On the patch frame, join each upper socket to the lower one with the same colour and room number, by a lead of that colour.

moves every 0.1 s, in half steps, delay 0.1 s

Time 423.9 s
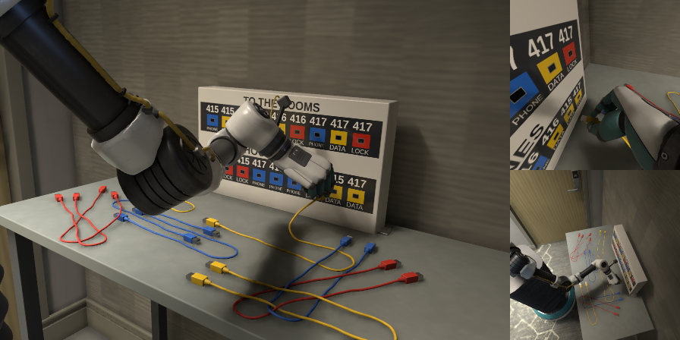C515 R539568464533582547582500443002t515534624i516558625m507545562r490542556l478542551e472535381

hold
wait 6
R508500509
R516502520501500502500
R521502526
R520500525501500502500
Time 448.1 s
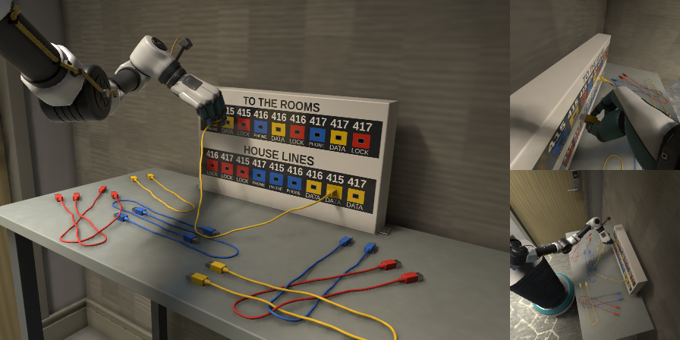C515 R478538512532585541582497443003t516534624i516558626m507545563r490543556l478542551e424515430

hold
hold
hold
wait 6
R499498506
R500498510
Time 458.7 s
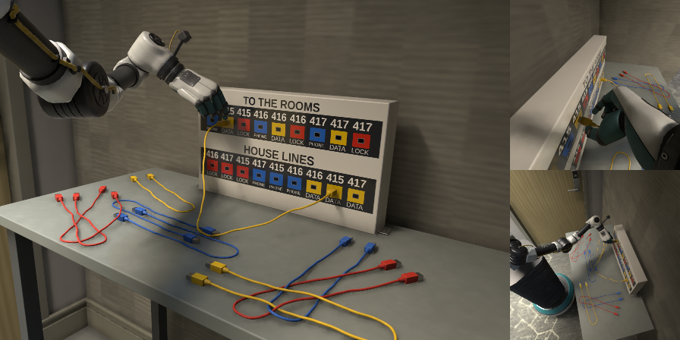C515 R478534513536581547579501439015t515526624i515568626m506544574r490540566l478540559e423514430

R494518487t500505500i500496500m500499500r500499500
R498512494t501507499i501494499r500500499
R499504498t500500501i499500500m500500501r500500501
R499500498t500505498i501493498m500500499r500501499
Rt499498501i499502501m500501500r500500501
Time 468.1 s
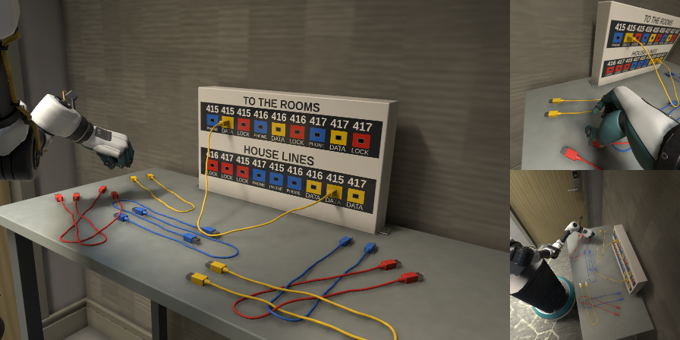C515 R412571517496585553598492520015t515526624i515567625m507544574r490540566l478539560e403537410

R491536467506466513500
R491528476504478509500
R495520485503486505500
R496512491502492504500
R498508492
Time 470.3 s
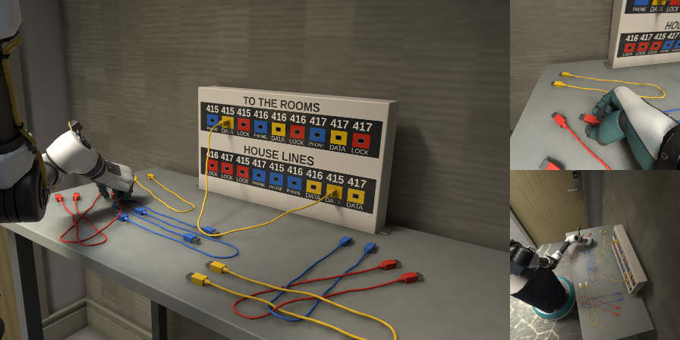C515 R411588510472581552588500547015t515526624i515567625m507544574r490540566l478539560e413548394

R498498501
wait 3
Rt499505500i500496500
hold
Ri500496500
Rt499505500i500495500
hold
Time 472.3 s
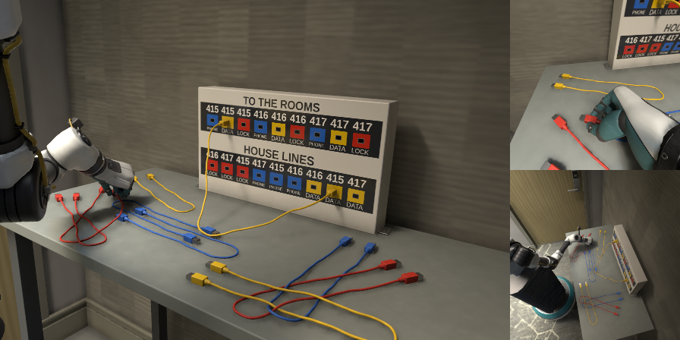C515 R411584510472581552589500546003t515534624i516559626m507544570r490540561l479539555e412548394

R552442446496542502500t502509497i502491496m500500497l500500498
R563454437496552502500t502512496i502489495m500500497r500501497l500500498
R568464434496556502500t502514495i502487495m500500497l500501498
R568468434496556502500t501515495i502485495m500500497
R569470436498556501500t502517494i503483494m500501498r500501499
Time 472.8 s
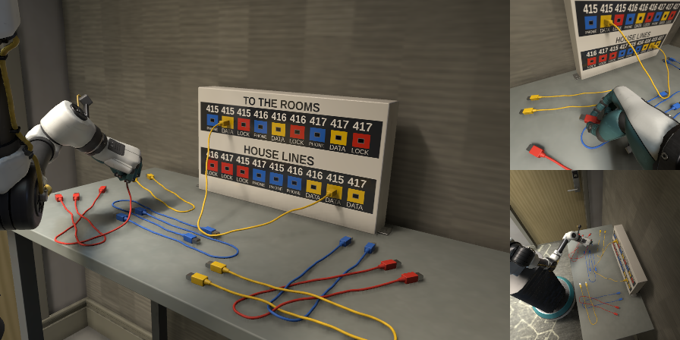C515 R425572498490582556599503513002t516534624i516559625m507544565r490540558l479540552e413549390

R570472438500558500500t502518493i503481492l500501499
R574472445499558498500r499502499
R577474457498556496500l500501499
R584480482500552496500i503482493
R591488514501544493500
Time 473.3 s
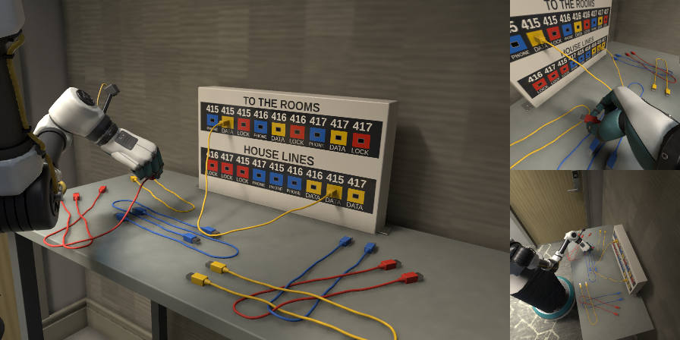C515 R444566484517583554594504465002t516534624i516558625m507545563r490542556l478541551e419549391

R589494548499532494500t502516495i503485495
R579500573499520494500t501510498i501491497m500500499r500501499
R570504586t501508498
R562508588t501511497i501489496r500501500
R553508579t502513495i502487495
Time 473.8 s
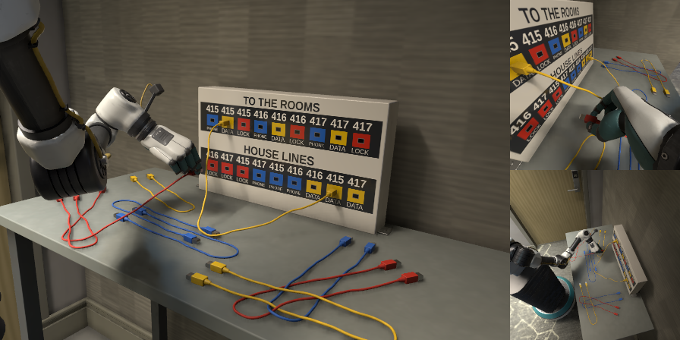C515 R467566496534582547582499443003t516534624i516559625m507545563r490543556l478542551e430540409

R539508563t501516494i503484494
R527506543t501518494i503482494
R516504524501498502500t501520493i503481492
R508502512
R503498505t501514496i503486495
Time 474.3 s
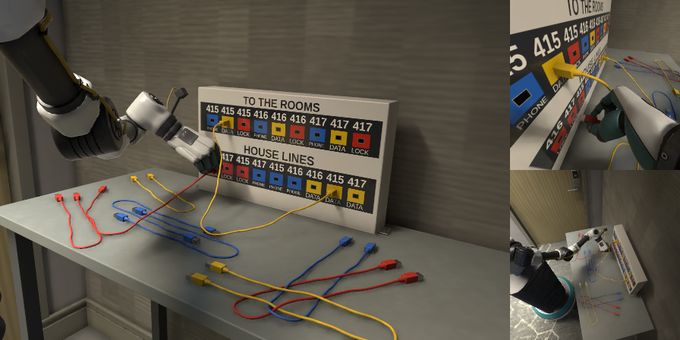C515 R477568511533582547582500443002t515534624i516558625m507545562r490543556l478542551e431529423

R502496504t500509497i501491497
hold
Ri501491497
hold
hold
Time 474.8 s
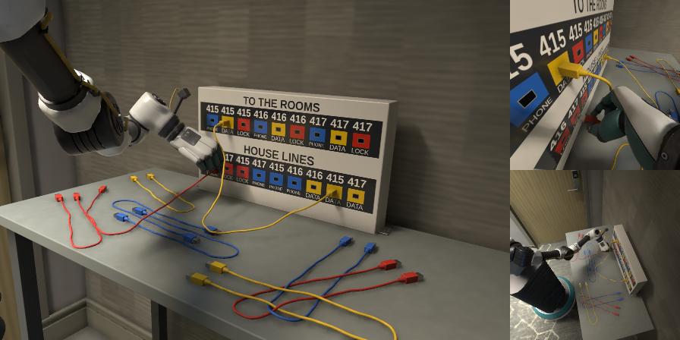C515 R478569512533582547582500443003t515533624i516559625m507545562r490543556l478542551e431527424

hold
hold
R496496495
hold
R498494496
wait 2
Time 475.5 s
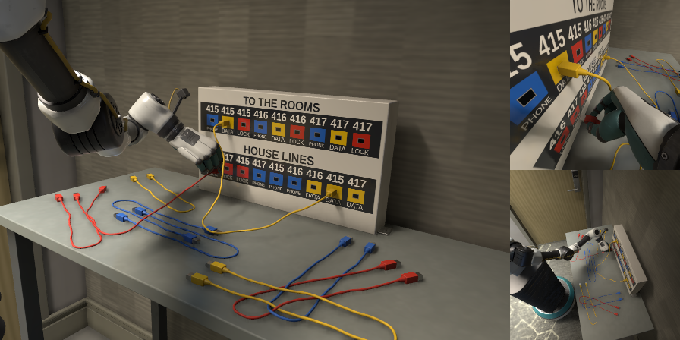C515 R477569512533582547582500443003t515533624i516559625m507545562r490543556l478542551e431528424

hold
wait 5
R487494482
R476492463
R462490443
R454486431t501512497i502489496
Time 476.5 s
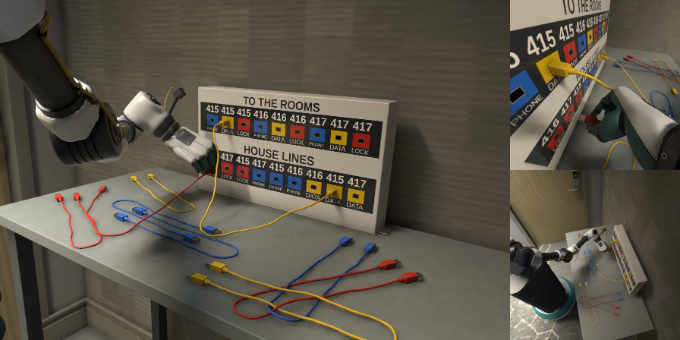C515 R474568508533582547582500443003t515533624i516559625m507545562r490543556l478542551e431531421

R442482424t501514496i502487495
R432478422t502516495i503485494
R425476423t502518494i503483494
R430480423497498499500t502520493i503481493
R469496422492502493500i503481492
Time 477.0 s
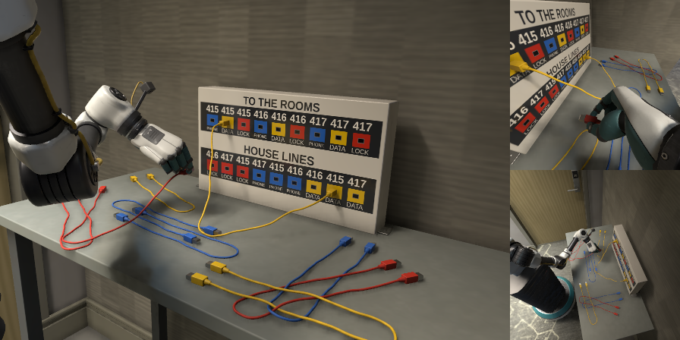C515 R458564489532582548582500443003t515534624i516558625m507545562r490543556l478542551e427543405

R514512422488506484500i504480492
R543522433487506482500
R548520446490506485500t501514496i501486495
R537516462492504488500t502509498i498491497
R523510474494504492500
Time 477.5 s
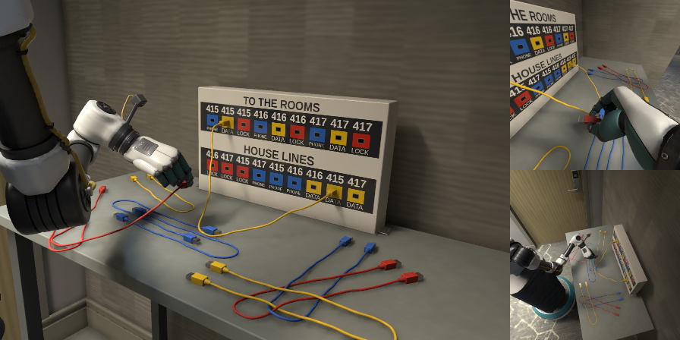C515 R464568472544581539579486441003t514534624i517558626m507545562r490543556l478542551e429549392

R511504486t503510497i501491497
hold
hold
hold
hold
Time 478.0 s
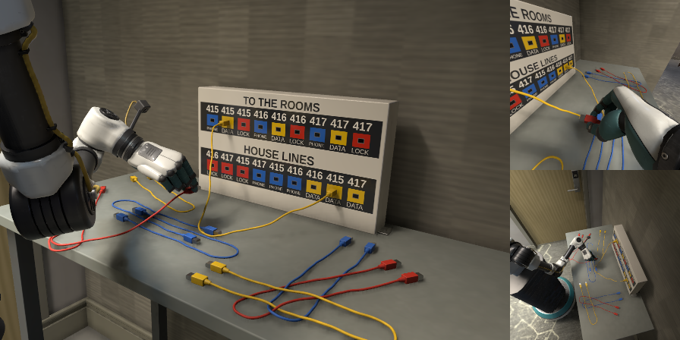C515 R467569469546581537578483440003t515534624i516559626m507545562r490543556l478542551e431550389

hold
R498498501
hold
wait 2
B503503500
B512509499
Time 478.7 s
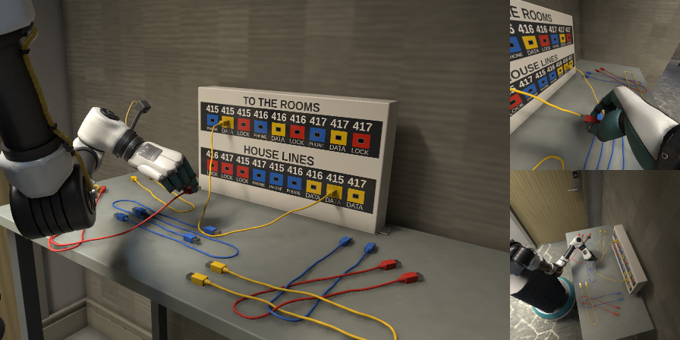C515 R467569470546581537578483440003t515534624i516559626m507545562r490543556l478542551e431550389

B521517499
B525520498
R488498508499500498500 B521517499
hold
hold
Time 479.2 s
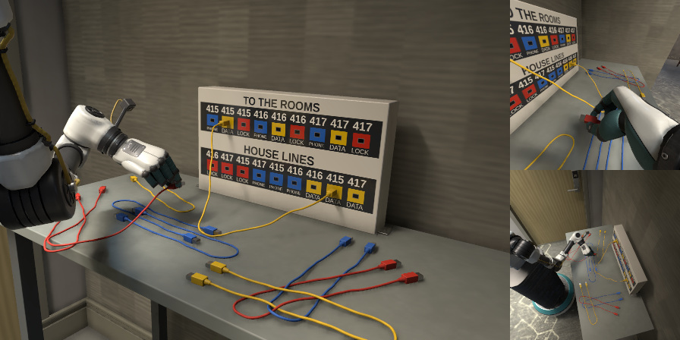C515 R455569478547581536578482440003t515534624i516559626m507545562r490543556l478542551e421550396

R516496488
hold
hold
hold
Rt500509498
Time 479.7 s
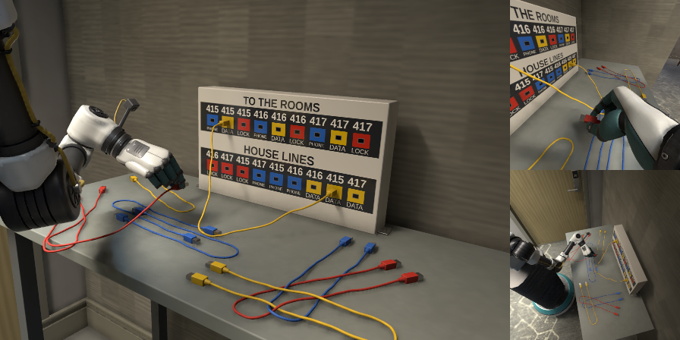C515 R458569476546581537578483440003t515534624i516559626m507545562r490543556l478542551e422550396

hold
hold
hold
hold
hold
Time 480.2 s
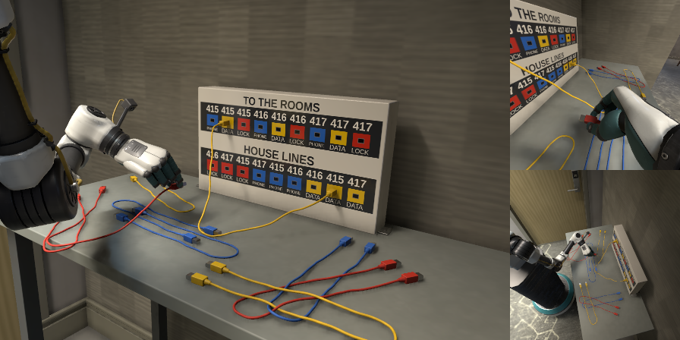C515 R457569477546581537578482440003t515533625i516559626m507545562r490543556l478542551e421550397

R495494498501500502500
R486480489506500513500
R481468489513502523500
R502470519514502520500
R529482559511502513500
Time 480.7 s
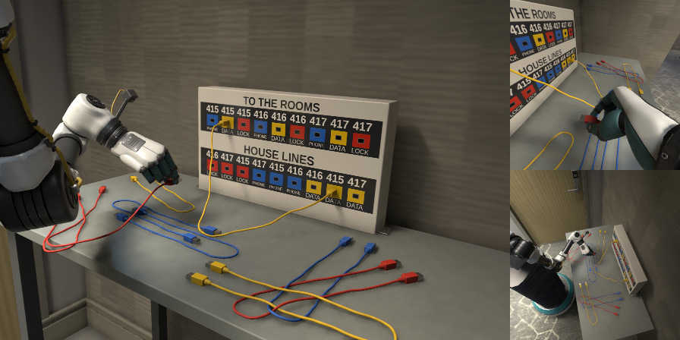C515 R455565476538583541579494439003t515533625i516559626m507545562r490543556l478542551e422550395

R551496588505502506500
R561504599t502511496i502489496
R566508601t502513496i502487496
R563506594t502515495i502486495
R554508580t502517495i503484494
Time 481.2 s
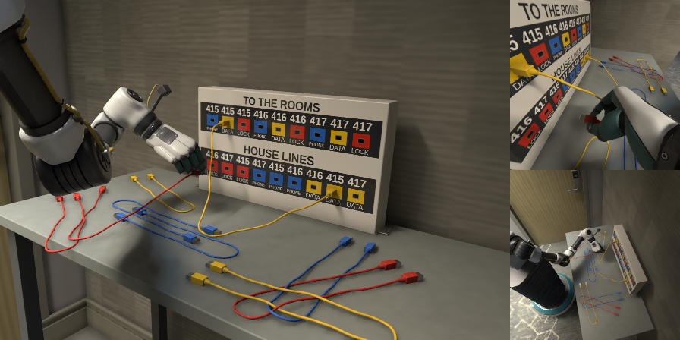C515 R469566499535583543578499438003t515534624i516559626m507545562r490543556l478542551e429541413

R541508562t502519494i503482493
R527506538t502521492i503480491
R515502522t502521492
R507502510t502518493i503482493
R503498505t501512496i502488496
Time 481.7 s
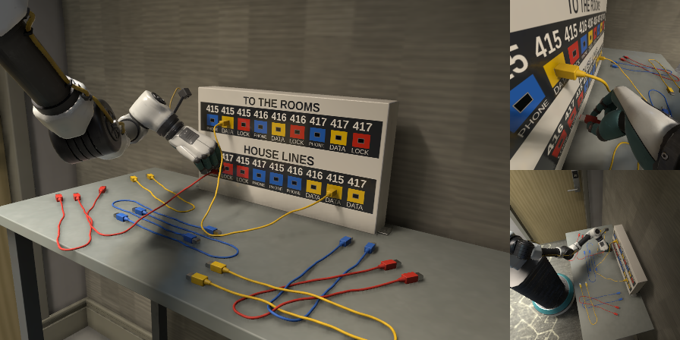C515 R477569511535583543578499438002t515534624i516558625m507545562r490543556l478542551e429531426

Rt501510497i502490497
R499496498
hold
hold
hold
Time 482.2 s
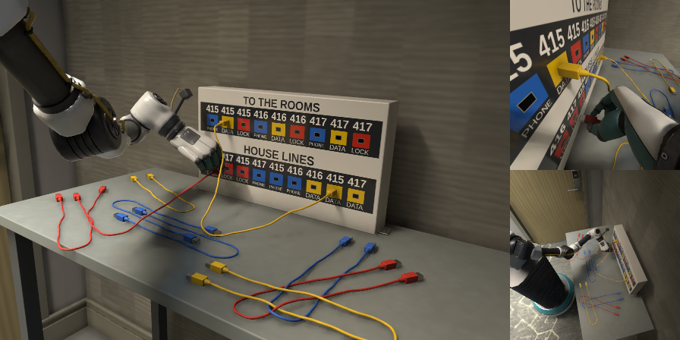C515 R478569512535583544578499438003t515534624i516559626m507545562r490543556l478542551e428530427

hold
R498494496
hold
hold
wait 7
R502496504
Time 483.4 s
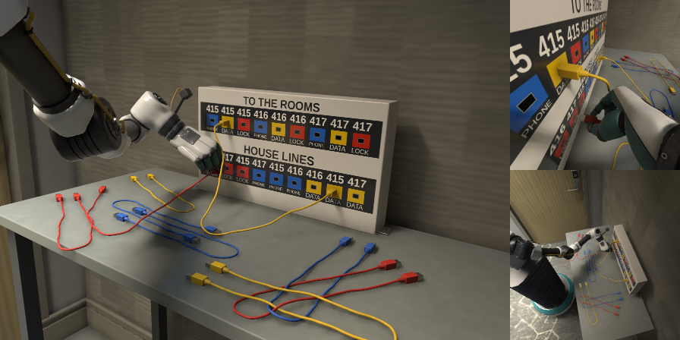C515 R478569512535583544578499438003t515534624i516559626m507545562r490543556l478542551e429530427

R507496510
R507496510
R504496505
R502496504
R502494504
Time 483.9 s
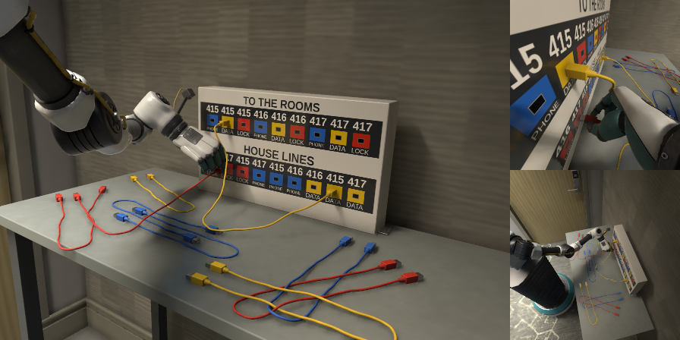C515 R479569514535583543578499438003t515534624i516559626m507545562r490543556l478542551e428528429

R502494504500502500500
R502496504501506502500
hold
hold
Rt502512497i502487496
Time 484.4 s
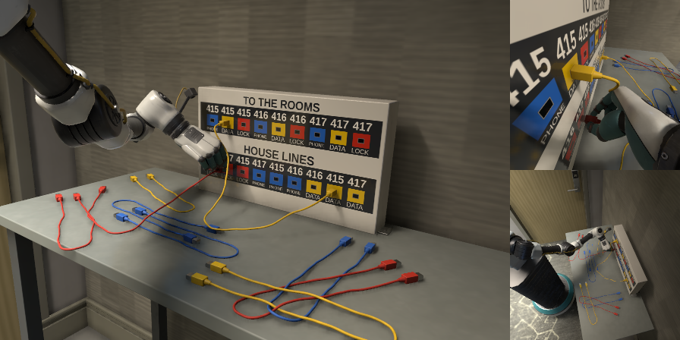C515 R480569515536583543577500436003t514534624i516559626m507545562r490543556l478542551e427525432

Rt501510497i501489497
hold
Rt502512497i502487496
R501496502500502500500t502511497i502489496
R501496506500508504500
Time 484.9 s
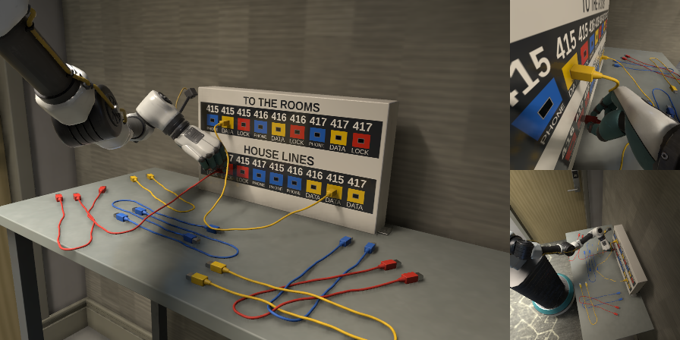C515 R480569515536583543577500436003t514534625i516559626m507545562r490543556l478542551e427525432

R501494511500510504500t502513496i502487495
R503494512t503515496i503485495
R502496508t503517495i503483494
R503496505t503518494i503481493
Rt504519493i503478492
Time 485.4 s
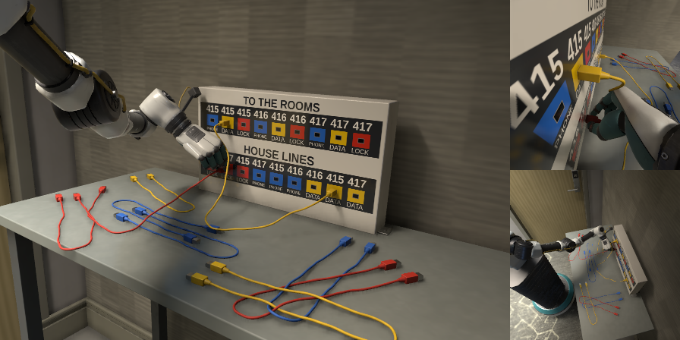C515 R480569517536584540573501432002t513536624i516560626m507545562r490543556l478542551e426519438

Rt504520492i504477491
hold
hold
hold
R498496501t505519493
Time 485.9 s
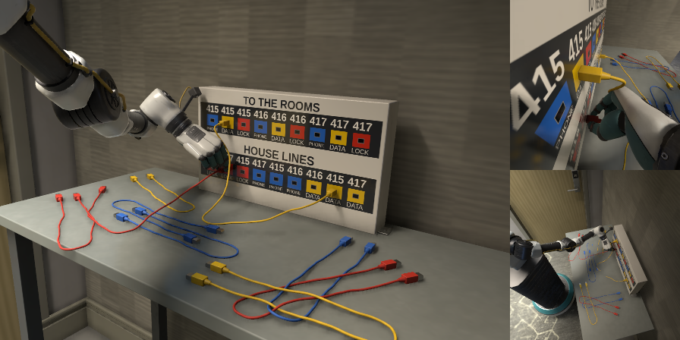C515 R481569517536584540573501432001t512536624i516560626m507545562r490543556l478542551e426519438

R497496499t505513496i503483494m499500502r500499502l500499501
R494498492t504502499i501495498m499499507r500499503l501499503
R490498483t502494500i499503499m499499510r500498508l501498507
R486500476t502493500i499505499r500498507l501499505
R484498472t500494500i499506499m500500505l500499503
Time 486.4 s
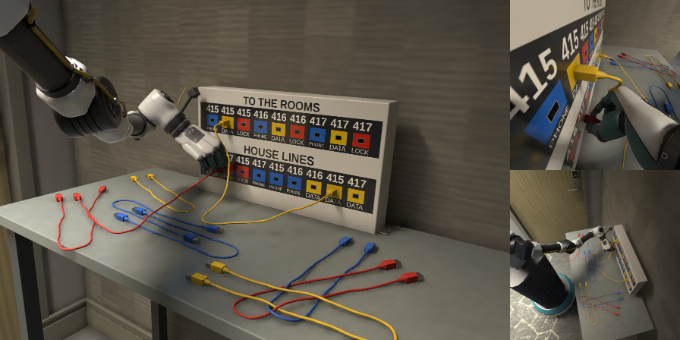C515 R480569515536584541573501432005t515532624i516561625m506544570r490541561l479540555e426522436

R490496478t500497500i499503500r500499503l500500502
R494496487m500500502
Rt500501500
Rl500500502
Ri500499500
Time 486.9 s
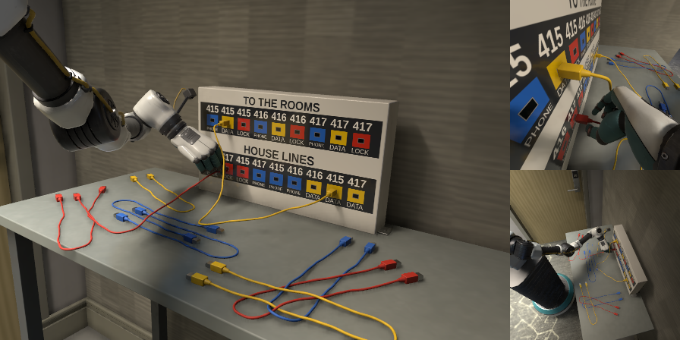C515 R478570512536584541574501432011t515529624i515565625m506544574r490540566l478539558e427527431

hold
Rl501500500
Rt500504500i501495500
hold
R499496498t500504500i501495500
Rt500504500i500495500
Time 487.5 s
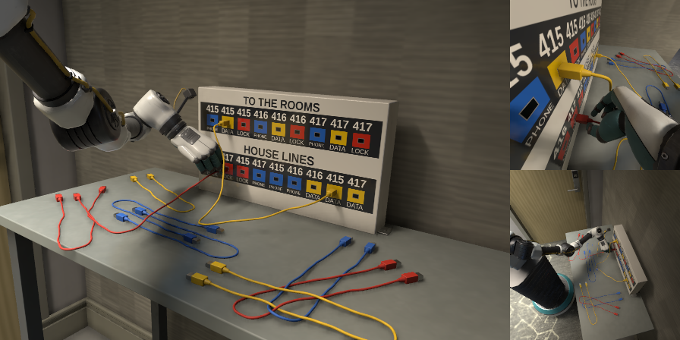C515 R478570512536584541574501432005t515532624i516561625m506544574r490540566l479539559e427527431

Rt500504500i500495500
Rt500504500i500495500
Rt500504500i501495500
Rt500505500i500498500
Rt501504499i501495499
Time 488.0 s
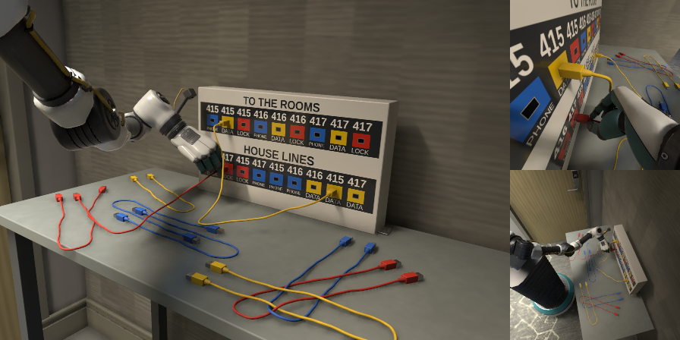C515 R478570512536584541574501432000t515536625i516556626m506544574r490540566l479539559e427527431

Rt501511497i502488496m500500498r500500498l500500499
Rt502517494i503481493m500500497r500500497l500500497
Rt502520492i504479491m500500497
R500496500t502516494i503483493m500500497r500500497
R501496506t501510497i502490497m500500497r500500497l501501498
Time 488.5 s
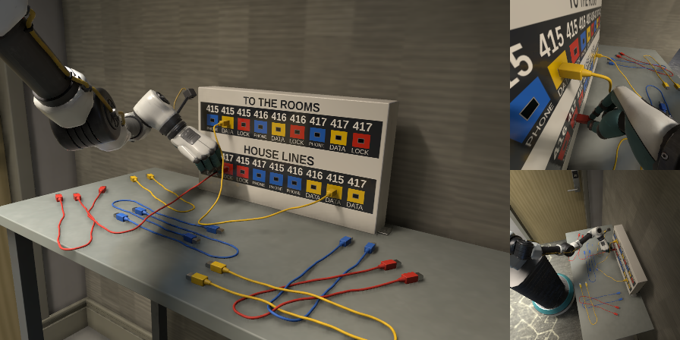C515 R478570512536584541573501432000t515538624i516553626m506544571r490540563l479539557e427527431

R502496513t501508498i501492497m500500497l501501498
R502496514m500500497r500501497l500501498
R504498518i502489497r500501499
R506498522
R508498525t503507498m500500501
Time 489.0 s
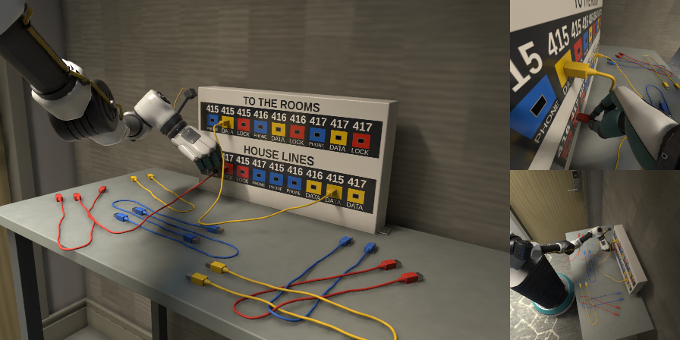C515 R478570514536584540573501432000t512540624i516557627m506544567r490541560l478541554e426523434

R509498529t503508498i502486496
R508500525r500500501l500499501
Rt504508498i503485495
R505502520t505506499i502485496
R505502520
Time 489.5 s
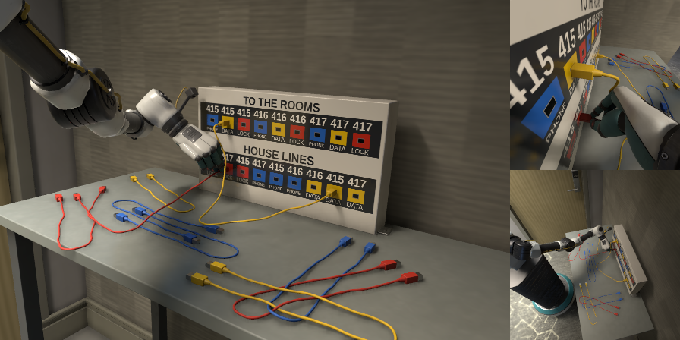C515 R479569515537584539573500431000t511542623i515559627m506544568r490541561l478540555e425519438

hold
Rt505506498i503481494
R508502512t505508497i504479493r500501499l501501499
R508500503
R507500497t505510496i504477492m500500498
R504500494t504509497i503482494r500500499l500500499
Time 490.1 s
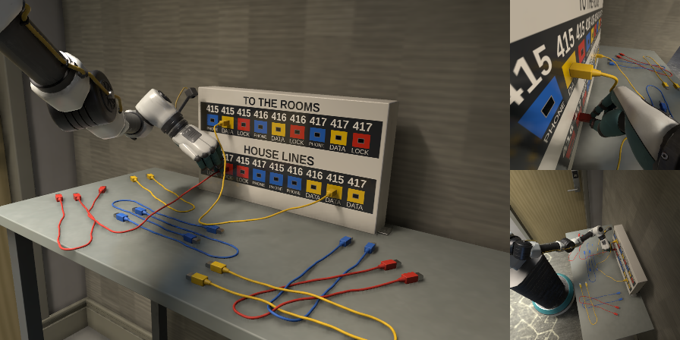C515 R478569515537584540573501431000t512542624i516558627m506544568r490541560l479540555e425521437

R501500493t503507498i502486496m500500499
R498500492m500500501r500500501l500499501
hold
hold
Rm500500502
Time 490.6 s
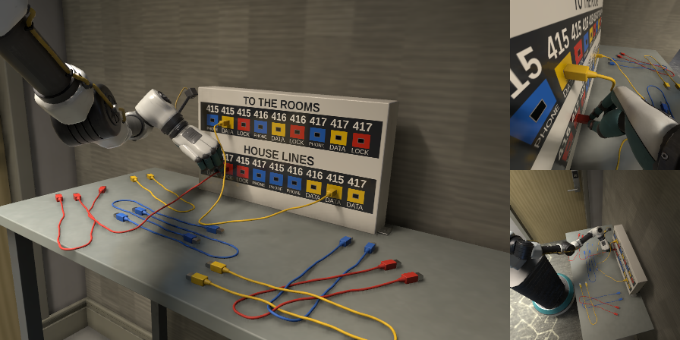C515 R479569513536584541573501432000t514538625i517554626m506544567r490541560l479540555e427525433

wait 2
R498496496t502508497i501491497r500500501l500500501
R496490497t502500499i500500499m500499502r500500502l500500502
R496482495t501491499i498512500m500499504r500499504
R493476495t501489500i498516500m500500505r500498503l500500502
R494478492t500488500i498517499m500500503r500499503l500500502
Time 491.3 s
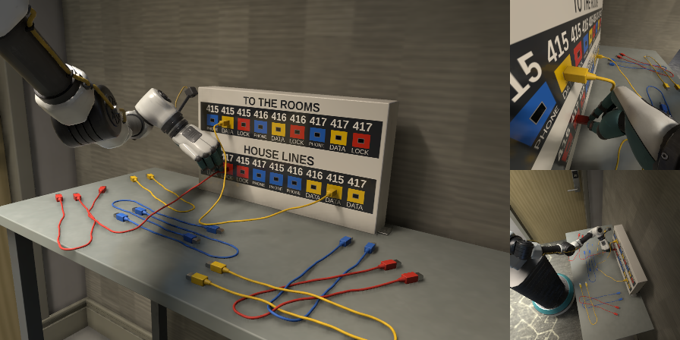C515 R479568513536584541573501432000t515537624i516553626m506543571r490541563l478540557e427526432

R495482494t500494500i499508499
Rt500498500
Rl501499501
hold
hold
R487494482
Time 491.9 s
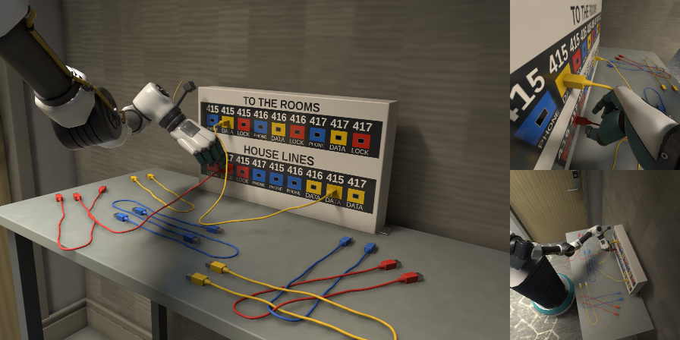C515 R478565513536584541574501432015t515526624i515568625m506543574r490540566l479539559e428526431

R475490461
R459488438
R448486425
R431486422500496500500
R420486434500492500500
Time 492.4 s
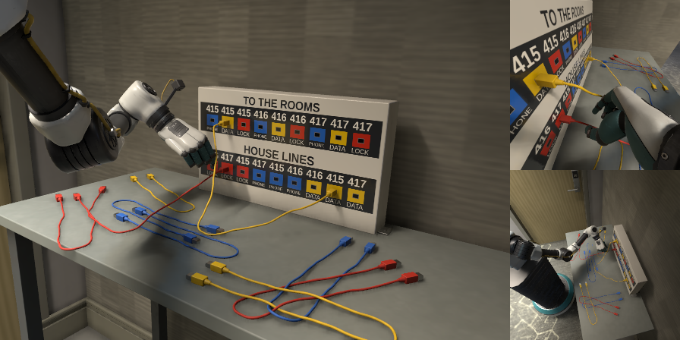C515 R471564502536584541574502432015t515526624i515568625m506543574r491540566l479539559e428536421

R402498467501482502500
R394510506501472502500
R392520534502466499500
R396522546502462499500
R400524550502462499500
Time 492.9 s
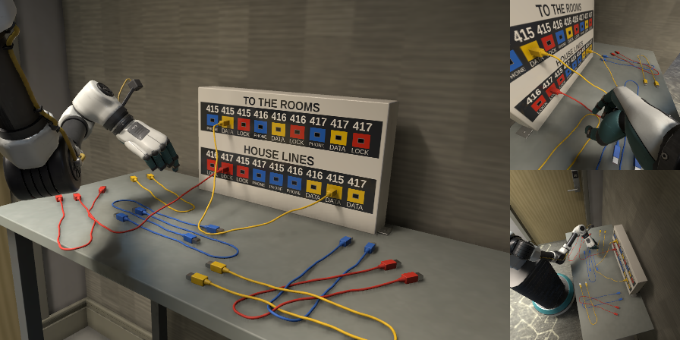C515 R447565497527584548585502447015t515526624i515568625m506543574r491540566l479539559e415544411

R403524551502462499500
R400524550502460499500
R400524550504460498500
R401526548504460498500
R403528547504460498500
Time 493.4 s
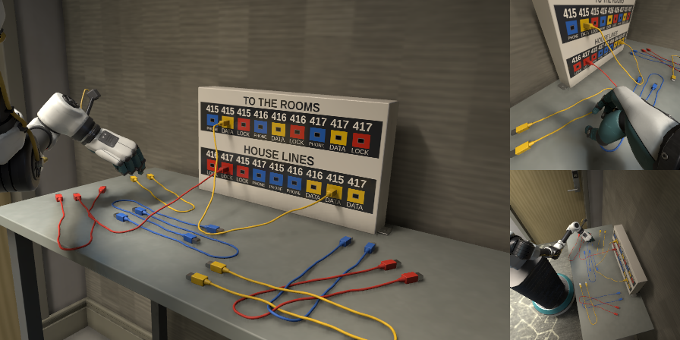C515 R421572511511583555598502478015t515526624i515568625m506543574r491540566l479539559e400542412

R414526537504464498500
R427526528504470498500
R448518516504478498500
R469512508503486501500
R483506502503492501500
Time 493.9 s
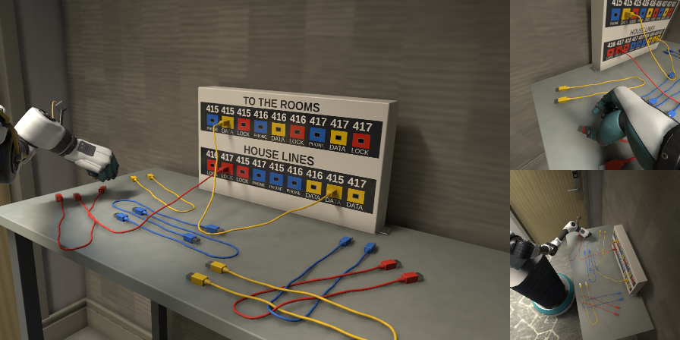C515 R400579521497581558600500506015t515526624i515568625m506543574r491540566l479539559e392539413

R489502501
R493500499500498500500
hold
hold
hold
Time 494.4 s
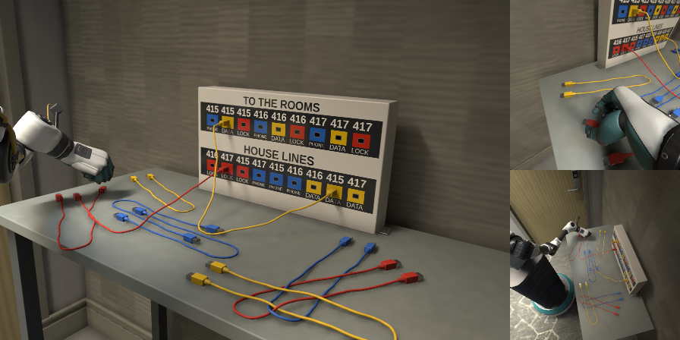C515 R397580522494581558599500510015t515526624i515568625m506543574r491540566l479539559e391539413

R503514496502498499500
R505530496502494499500
R502536495
R500526496500498500500
R498514496
hold
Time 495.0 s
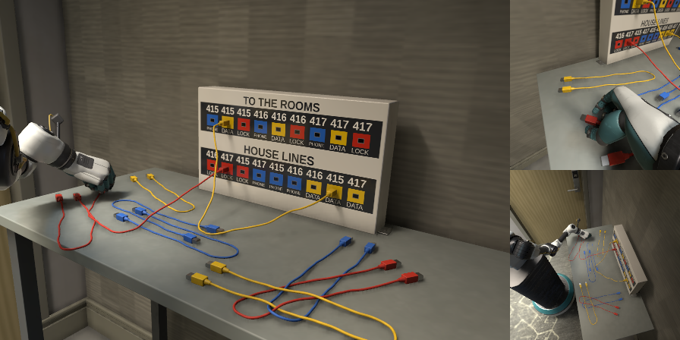C515 R398587521492581558599500513015t515526624i515568625m506543574r490540566l479539559e393540412

R497498499
hold
hold
Rt500504500i500495500
hold
Rt500505500
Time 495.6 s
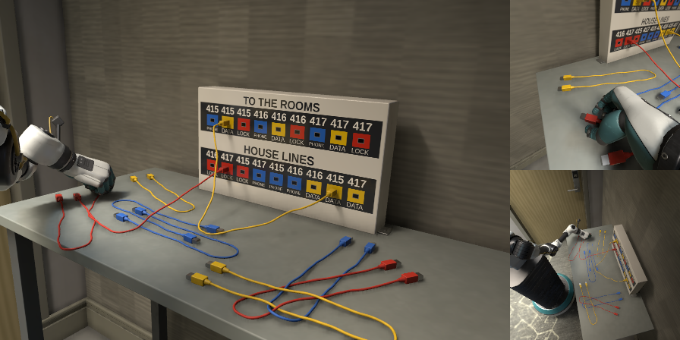C515 R398588521492581558599500513012t515527624i515566625m506543574r491540566l479539559e393540412

Rt499504500i500495500
Rt499504500i500495500
Rt499504500i501495500
Rt499505500i501494500
Rt499503499i500496499
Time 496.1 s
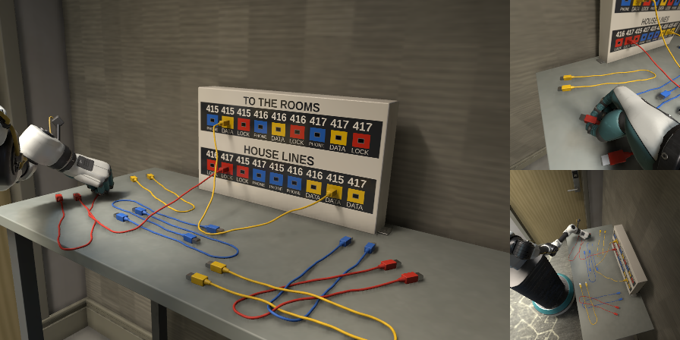C515 R398588521492581558599500513004t516532625i516560626m506543574r490540566l479539559e393540412

Rt500510496i501489496m500500498r500500498l500501499
Rt501518493i503483492m500500497r500500497l500500497
R501480497t500515495i502487495l501500497
R505452497498502501500t500509498i501493498m500500497r500500497l501500497
R525428492496504502500m500500497r500500497l501501497
